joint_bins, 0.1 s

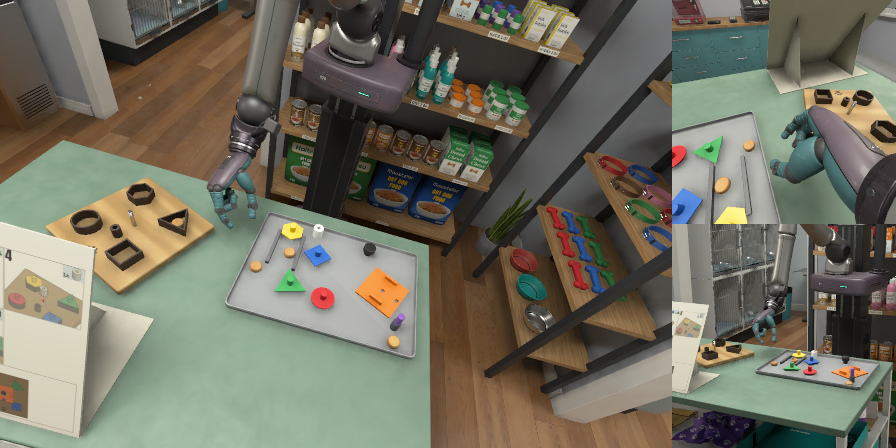R joints 11 56 -3 113 -30 -41 60, 569 -17 79, 26 52 -81, 89 -45 0, 23, tips 15 20 124, 15 73 125, 6 43 74, -10 40 66, -21 39 60. Torso joints 831. Base. Camera 997 253 633, -69 -11 -72, -36 91 21

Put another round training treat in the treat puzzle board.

129 129 129 125 110 130 131 62 128 128 128 128 128 128 128 128 128 128 128 128 128 128 128 128 128 128 128
